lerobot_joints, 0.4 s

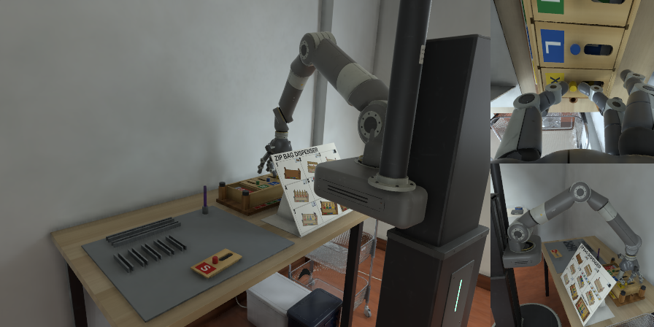R joints 8 50 -10 85 -1 50 -46, 683 -161 103, 5 0 -100, 98 17 5, 17, tips 0 -19 176, 30 94 176, 0 21 178, -30 94 177. Torso joints 764. Base. Camera -404 749 493, 81 -54 -24, -55 -84 2
{"j1.pos": 8.1, "j2.pos": 50.4, "j3.pos": -9.8, "j4.pos": 84.7, "j5.pos": -1.1, "j6.pos": 50.0, "j7.pos": -45.5, "grip.pos": 11, "thumb_x.pos": 0.0, "thumb_y.pos": -19.0, "thumb_z.pos": 175.7, "index_x.pos": 30.3, "index_y.pos": 94.1, "index_z.pos": 176.1, "middle_x.pos": 0.0, "middle_y.pos": 21.3, "middle_z.pos": 178.2, "ring_x.pos": -30.3, "ring_y.pos": 94.1, "ring_z.pos": 176.6, "t1.pos": 763.7, "forward.pos": 0.0, "left.pos": 0.0, "turn_left.pos": 0.0}

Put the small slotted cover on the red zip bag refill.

{"j1.pos": 7.9, "j2.pos": 49.7, "j3.pos": -9.9, "j4.pos": 85.2, "j5.pos": -1.2, "j6.pos": 50.2, "j7.pos": -45.4, "grip.pos": 16, "thumb_x.pos": 0.0, "thumb_y.pos": -25.0, "thumb_z.pos": 175.7, "index_x.pos": 30.3, "index_y.pos": 118.1, "index_z.pos": 162.4, "middle_x.pos": 0.0, "middle_y.pos": 23.3, "middle_z.pos": 178.2, "ring_x.pos": -30.3, "ring_y.pos": 118.4, "ring_z.pos": 162.5, "t1.pos": 763.8, "forward.pos": 0.0, "left.pos": 0.1, "turn_left.pos": 0.0}
